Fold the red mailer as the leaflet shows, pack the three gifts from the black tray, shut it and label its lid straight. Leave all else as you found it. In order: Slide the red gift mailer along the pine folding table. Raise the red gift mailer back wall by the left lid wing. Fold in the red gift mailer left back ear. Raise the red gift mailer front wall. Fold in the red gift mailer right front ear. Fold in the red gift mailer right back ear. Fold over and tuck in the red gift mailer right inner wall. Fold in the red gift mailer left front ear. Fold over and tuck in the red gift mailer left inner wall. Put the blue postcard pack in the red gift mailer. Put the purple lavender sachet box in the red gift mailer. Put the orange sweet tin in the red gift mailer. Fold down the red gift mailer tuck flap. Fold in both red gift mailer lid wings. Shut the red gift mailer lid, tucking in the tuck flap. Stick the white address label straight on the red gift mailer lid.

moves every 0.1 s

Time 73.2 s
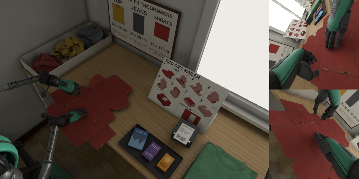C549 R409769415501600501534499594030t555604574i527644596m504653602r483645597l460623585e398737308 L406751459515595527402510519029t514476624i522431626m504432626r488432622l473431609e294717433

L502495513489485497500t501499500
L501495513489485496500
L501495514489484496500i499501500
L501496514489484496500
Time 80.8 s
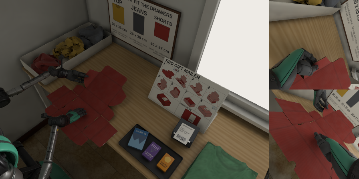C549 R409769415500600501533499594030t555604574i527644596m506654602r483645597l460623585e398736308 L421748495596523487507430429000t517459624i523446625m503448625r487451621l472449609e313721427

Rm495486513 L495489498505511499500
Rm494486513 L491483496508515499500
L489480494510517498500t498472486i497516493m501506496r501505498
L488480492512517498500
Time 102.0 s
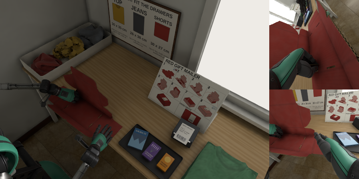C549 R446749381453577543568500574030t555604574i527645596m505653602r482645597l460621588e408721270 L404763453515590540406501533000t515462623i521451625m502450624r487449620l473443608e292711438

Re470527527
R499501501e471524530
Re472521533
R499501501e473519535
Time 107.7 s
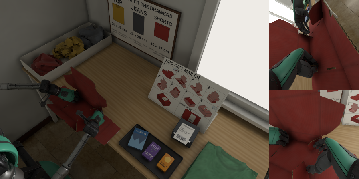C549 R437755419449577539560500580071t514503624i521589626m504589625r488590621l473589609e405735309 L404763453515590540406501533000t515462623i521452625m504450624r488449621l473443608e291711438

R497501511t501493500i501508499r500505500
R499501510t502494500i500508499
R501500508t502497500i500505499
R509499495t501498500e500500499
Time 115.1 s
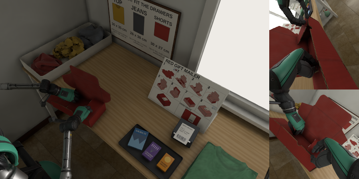C549 R428746413502596529522471593012t516540620i520561623m504572624r488582622l472583609e429719292 L404763454515590541405501533000t516462623i521450625m504450624r488451620l473443608e291711438

Rt500495501i501502501m500495500r500483500l500484500
Rt500493502i500506502m500496501r500486500l500487500
Rt499475504i500522502m500512501r500506501l500503501
R500503500t499489503i500506501m500500501r500502501l500500501
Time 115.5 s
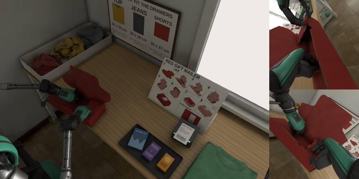C549 R428746413502596529522471593035t515524624i521575626m504573624r488573622l472574610e429719293 L404763454515590541405501533000t516462623i521450625m504450624r488451620l473443608e291711438

R500500500t499492501i500502500m501503501r500503500l500510500
R500499500499500501500t500495500i500501500m501504502r500504499l501506499
R499500498t500488500i500510500m501512501r500511499l501511499
R499501497t500485500i500514500m500518501r500514500l501508500
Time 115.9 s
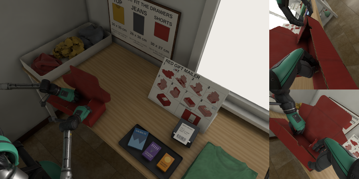C549 R427745412502596528521472594051t515514625i521580626m504580625r488580622l473583610e430719292 L404763454515590541405501533000t516462623i521450625m504450624r488451620l473443608e291711438

R499502497m500517500r500510500
R499503497t500495500m500512500l500503500 Lt503464479
R498503497i500501500m500506499l500503499
R498503496m500496500
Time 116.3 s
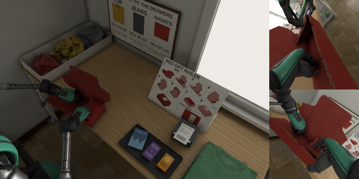C549 R427746411502596528522472594070t515507625i521589625m504595625r488588622l473588610e429719291 L404763454515590540405501533000t516462623i521450625m504450624r488451620l473443608e291711438

R498503496m500493500
R498503496
R497503496m500494500
Rm500494500
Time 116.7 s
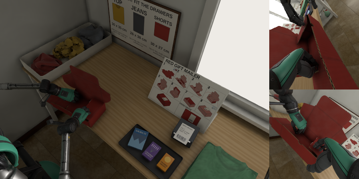C549 R426746409502596528522472594067t515507625i521587625m504591625r488588622l473588609e429719289 L404763454515590540405501533000t516462623i521450625m504450624r488451620l473443608e291711438

Rm500493500
Rm500493500
hold
Rm500494500
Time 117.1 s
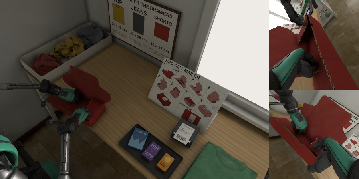C549 R426746409502596528522472594066t515507625i521587625m504588625r488588622l473588609e429719289 L404763454515590540405501533000t516462623i521450625m504450624r488451620l473443608e291711438

Rt500499500i500501500m499496500r500501500
R504502500500495500500t500493500i500507500m499503500r500507500l499507497
R509503500500487499500t500492500i500508500m499506500r500508500l499508497
R513504500501482498500m500508501
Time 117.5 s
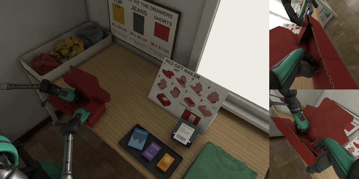C549 R427747409500596529510472595077t515500625i521594626m503591625r488595622l473593608e432716288 L404763454515590541405501533000t516462623i521450625m504450624r488451620l473443608e291711438

R515504501501481499500m500507501
R515504501501480499500m500505500
R516503502501480499500l500499500
R514503502502481499500t500501500m501500500r500498500
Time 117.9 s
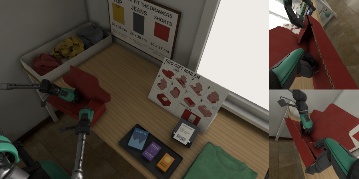C549 R433748409494595529483470594083t515498625i521595625m504597625r488596622l473593608e441706289 L404763454515590541405501533000t516462623i521450625m504450624r488451620l473443608e291711438

R512503503502481500500t500511501i500494501m500496500
R510503503502481500500t501525500i500487501m500492500
R509503504503480500500t502537496i500480500m500488500r500496500l499501500
R508503505503480501500t502531494i500482499m500487499r500493500l499499501
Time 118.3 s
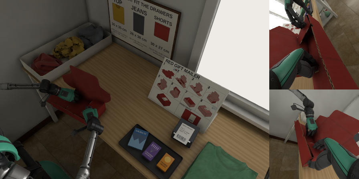C549 R436749410485594530458466584049t517522625i521582626m504589625r488592622l473591609e443705294 L404763454515590541405501533000t516462623i521450625m504451624r488451620l473443608e291711438

R507502506503481501500t501525493i500482498m500487499r500490500l500494501 Lt502464480i498523487r500501500
R504501509504483502500i500484497m500486499r500491500l500493500
R502501512505485504500t500512497i500491498r500489500l500490500
R500501513505487505500t499502500i500500499m500497501r500488500l500489500
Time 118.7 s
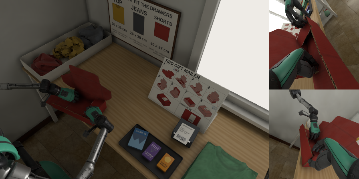C549 R439749412475591532441459570035t517523624i521570624m504576624r488579622l472580609e442709303 L404763454514590541405500532000t516462623i520450625m504451623r488452620l473443608e291711438

R498503514505488506500t498497500i500505501r500492500l500493500 Lt502463479r500501500
R497505513503490504500t498501500i500503501r500501500l500501500
R497506512499492500500t500506499i500498500m500500499r500507500l500507500
R497506508496495496500t501508499i500497499m500501499r500508500l500507500 Li498523488r500502499
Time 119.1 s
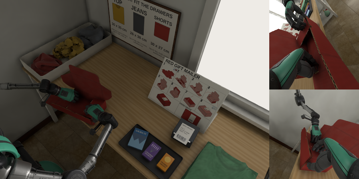C549 R438749416468590530434457561046t517513624i521572625m504577625r488579622l472581610e441710312 L404763454514590541405500532000t516462623i520450625m504451623r488452620l473443608e291711438

R497507506493498493500i500499499r500504500
R497508505492500492500t498504500i500501501m500501501r500496500l500498500
R497509505491500491500t498509500i500498501m500499501r500490500l500491500
R498509505491500491500l500491500
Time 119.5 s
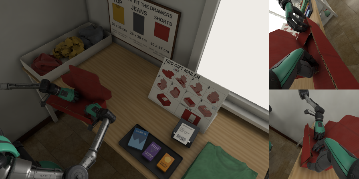C549 R438752416479596519429472564045t516514624i521572625m504577625r488575622l472576610e442708316 L404763454514590541405501532000t516462623i521450625m504451623r488453620l473443608e291711438

R499509504491500491500r500499499
R500510503491498491500t500508499r500498499
R502511502491496490500r500499500
R505512501490495489500t500507499r500499500
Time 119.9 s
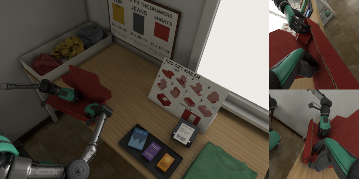C549 R439755417492599507424489564040t516519624i521570625m504577625r488575621l472573609e444705320 L404763454514590541405501532000t516462623i521450625m504451623r488453620l473443608e291711438

R507512500489494488500t500509499i500496499m500497499r500499500l500497500
R507509499491494490500i500495499m500496499r500498500
R505504499t500506499r500499500l500496500
R503502499499499498500t500504499m500497500l500497500
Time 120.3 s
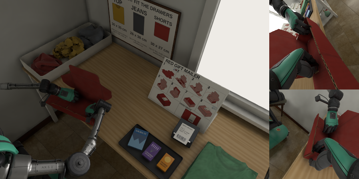C549 R442758416503600498419504559028t516527623i521567624m504573624r488574621l472570609e444703325 L404763454515590541405501532000t516462623i521450625m504451623r488453620l473443608e291711438

Rt500504500i500497500r500499500l500499500
Rt500504500i500496500m500497501l500499500
Rt500505499i500495499m500497500 Lt501464480i498523487m501507496
R501500500501501502500t500507499i499494499m500496500r500499500
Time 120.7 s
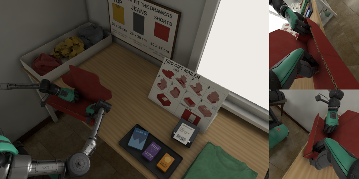C549 R442758416503600498419504559023t516529623i521565625m504570625r488573621l472569610e444703325 L404763454515590541405501532000t516462623i521450625m505451624r488453620l473443608e291711438

R501500500503501505500t500509498i499493499m500496499r500499500l500498500
R502500500504500507500t501510498i500493499r500499500
R502500500505500508500t501511497i500492498m500496499r500499500
R501500500505500508500t501513496i500491497m500496499r500498500
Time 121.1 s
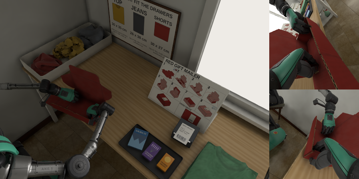C549 R442758416494600504420493559019t515530623i521563625m504567625r488571621l472569610e443704324 L404763454515590541405501532000t516462623i520450625m505451624r488453620l473443608e291711438

R501499500505500508500t501514496l500498499
R501499500504500507500t501515495i499491497r500498500
R502500500504500507500t502516495r500498500
R502500500505501508500t502518494i499491497m500497499r500498500l500498500
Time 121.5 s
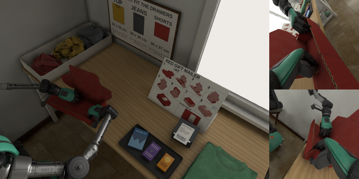C549 R442757416483598509421481558018t515531623i521562625m504566624r488569621l472569609e442706324 L404763454515590541405501532000t516462623i520450625m505451624r488453620l473443608e291711438

R501499500505501508500t502518494i500490497m500496499r500498500
R501499501504501506500t502519494i500489497r500497499
R500499501502500503500t503520493
hold
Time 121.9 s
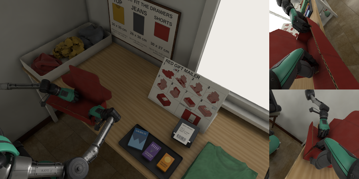C549 R442757415477596513422474557015t515532623i521560625m504564624r488568621l472570609e441707323 L404763454515590541405501532000t516462623i520450625m505451624r488453620l473443608e291711438

Rt503521492i499490496m500497499r500498500l500496500
R499500503498501497500t503522492i499489496
R498500503495500492500t503523491m500497499
R497500504493500488500t503524491i500488496r500497499l500496499e506491500
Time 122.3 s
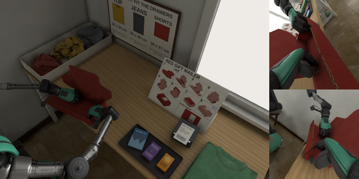C549 R442757415484598509421482558014t516532623i521560624m504564624r488567621l473568609e442706323 L404763454514590541405501532000t516462623i520450625m505451624r488453620l473443608e291711438

R497501504492500487500t503527489i500486495m500494499l500496499e506490501
R497502503492501487500t503529488i499485495
R497502503492501487500t503531487
R498503503494501490500t503532486r500499500
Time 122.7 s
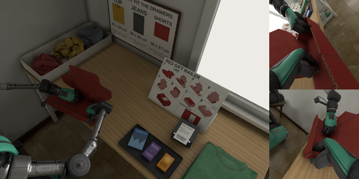C549 R442757416502600499420502559014t515531624i520558624m504562624r488565620l473565609e444703324 L404763454515590541405501532000t516462623i520450625m505451624r488453620l473443608e291711438

Rt504534484i500485494 Lt500464479i498524486r500501500
R500503502498500498500t504535483m500495499
Rt505536482r500499500
R500502501499500499500t505537481i499485493l500499500
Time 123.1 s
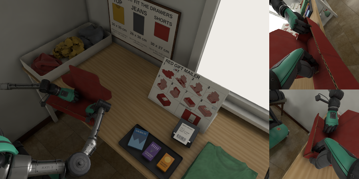C549 R442758416504600497420505559013t516531624i522557624m504561624r488565621l473565609e444702325 L404763454515590541405501532000t515462623i520450625m505451624r488453620l473443608e291711438

R500502501
Rt505538480i498484493m500495498r500498500 Li498524487r501502499
Rt504537481i498486494r500497500
Rt501518494i500493498m500498500r500499500
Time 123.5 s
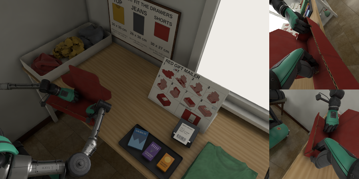C549 R443758415505600497420506559005t515537622i519555623m504559623r488563621l473564609e444702325 L404763454514590541405500532000t515462623i520450625m505451624r488453620l473443608e291711438

Rt500496501i502501500m500501500r500502500
Rt501495501i502502500m500502500r500503500l500501500
Rt500496500i501503500m500503500r500504500l500502500
Rt500498500i500504501m500504501r500503500l500503500
